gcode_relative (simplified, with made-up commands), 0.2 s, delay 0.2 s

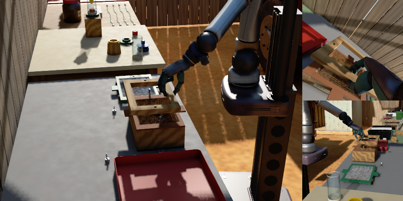R 392 282 168, 13 2 -99, 97 19 13, 20, tips 15 30 123, 24 65 126, 6 65 125, -10 43 56, -22 42 51. Base. Camera 399 1802 870, 4 -90 -44, -100 -4 0

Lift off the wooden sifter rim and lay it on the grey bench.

G91 G1 X43.8 Y8.9 Z-0.5 A-0.1 B-0.1 C0.0 S5.0
